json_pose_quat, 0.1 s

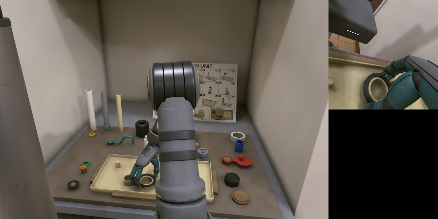R 360 128 43, 0 0 -100, -73 68 0, 55, tips 13 5 104, 18 73 105, 3 73 105. Base. Camera -223 -5 541, 91 12 -40, 13 -99 0
{"arm": {"position": [0.360, 0.128, 0.043], "rotation": [0.002, -0.401, 0.916, -0.001], "gripper": 0.055, "thumb": [0.013, 0.005, 0.104], "index": [0.018, 0.073, 0.105], "middle": [0.003, 0.073, 0.105]}, "base": [0.000, 0.000, 0.000]}

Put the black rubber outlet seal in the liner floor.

{"arm": {"position": [0.360, 0.129, 0.039], "gripper": 0.052, "thumb": [0.013, 0.007, 0.104], "index": [0.017, 0.072, 0.105], "middle": [0.004, 0.072, 0.105]}}
